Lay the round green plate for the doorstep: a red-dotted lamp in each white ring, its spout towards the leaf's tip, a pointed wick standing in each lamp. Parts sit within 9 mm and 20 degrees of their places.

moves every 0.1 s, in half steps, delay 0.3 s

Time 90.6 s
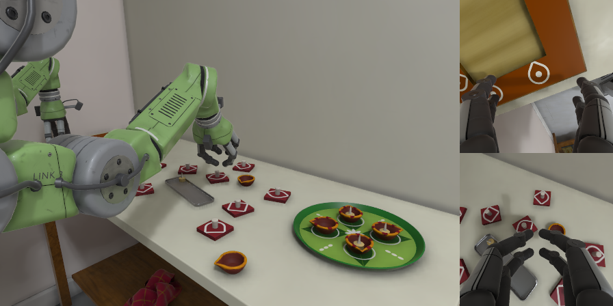C517 R491564451515579559597499477008t518488647i518512647m482512647r482488647e456535344 L358571506502600504535503406126t518574647i518426647m482426647r482574647e362526429

R421516525500486500500
R445520519501490503500
R467518510501492503500
R486508503
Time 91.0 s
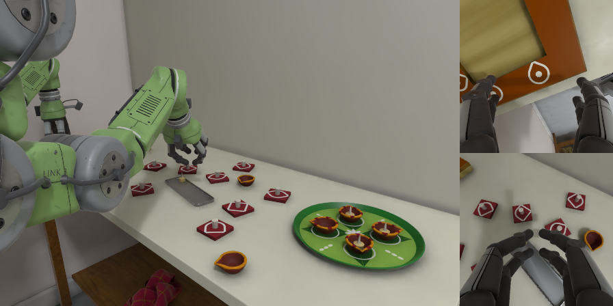C517 R470566458508579560599499489008t518488647i518512647m482512647r482488647e452535346 L358571506502600504535503406126t518574647i518426647m482426647r482574647e362526429

hold
hold
R502514511t500498500i500502500m500502500r500498500
R504528524t500495500i500505500m500505500r500495500
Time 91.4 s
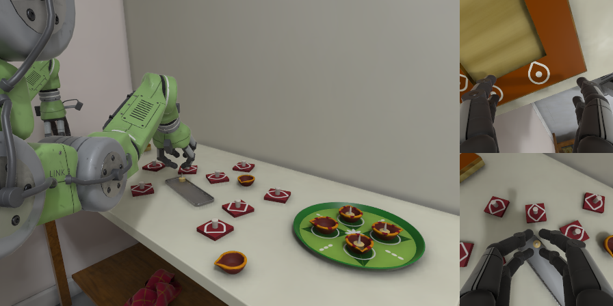C517 R464570460504579561600500493008t518488647i518512647m482512647r482488647e451535347 L358571506502600504535503406126t518574647i518426647m482426647r482574647e362526429

R505538522
R503536514r500497500
R502524504
R499510497
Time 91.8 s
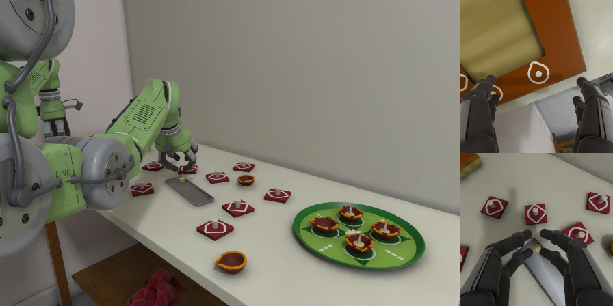C517 R464573464504579561600500493014t518485647i518515647m482515647r482485647e451536350 L358571506502600504535503406126t518574647i518426647m482426647r482574647e362526429

hold
hold
hold
Rt500503500i500496500m500497500r500504500
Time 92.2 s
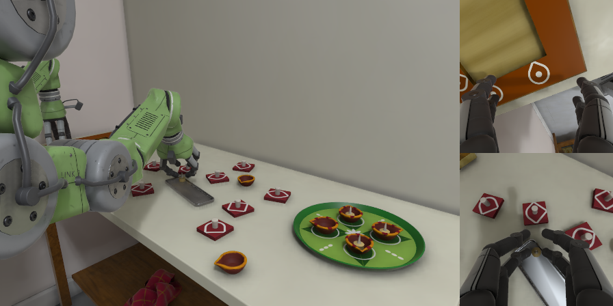C517 R465578465504579561600500493018t518483647i518517647m482517647r482483647e451538351 L358571506502600504535503406126t518574647i518426647m482426647r482574647e362526429

R501498498t500506500i500494500m500495500r500506500
Rm500495500r500506500
Rt500506500i500494500m500495500r500506500
Rt500505500i500494500m500495500r500506500
Rt500505500i500494500m500495500r500506500
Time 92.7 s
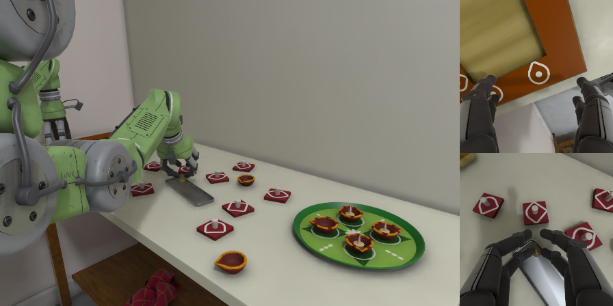C517 R465578465504579561600500493010t518487647i518513647m482514647r482487647e451538351 L358571506502600504535503406126t518574647i518426647m482426647r482574647e362526429

Rt500502499i500497498m500497498r500504498
Rt500505497i500492495m500491495r500510495
Rt500509495i500486492m500484492r500516491
Rm500483492
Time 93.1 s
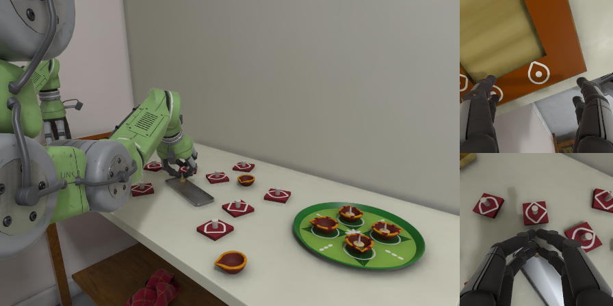C517 R465578465504579561600500493000t518493647i518507647m482511648r482491648e451538351 L358571506502600504535503406126t518574647i518426647m482426647r482574647e362526429

Rt500501499i500497499m500493497r500506497
R501496498t500500499i500498499m500494497
R504478498500502500500i500498499
R511458498i500498499m500494498
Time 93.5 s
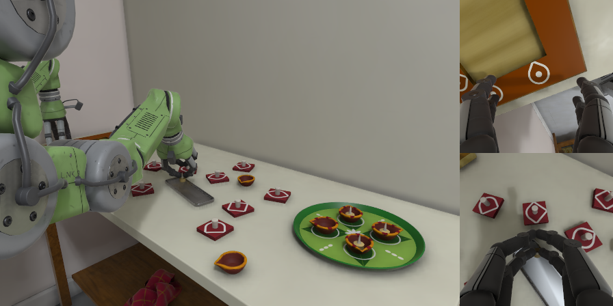C517 R465578465504579561600500493000t518494646i518506645m482511647r482491647e451538351 L358571506502600504535503406126t518574647i518426647m482426647r482574647e362526429

R533440497500506500500
R558436499500512500500
R583444501500514500500
R599464502500514500500
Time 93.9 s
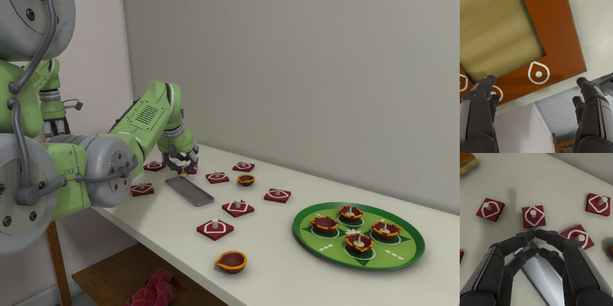C517 R466573465505579560600500492000t518493645i518506645m482511647r482491647e452536351 L358571506502600504535503406126t518574647i518426647m482426647r482574647e362526429

R609480502501514498500t500502500i500497499
R609492502501516498500
R611496498500516500500
R610498493500516500500
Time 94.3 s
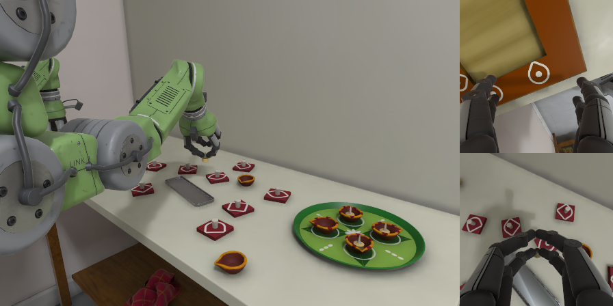C517 R484563466511580560598500482000t518493645i518506645m482511647r482491647e456532355 L358571506502600504535503406126t518574647i518426647m482426647r482574647e362526429

R606498481501514498500t500502499
R601498466501514498500
R593496446501516498500
R583498428501516498500t500502499
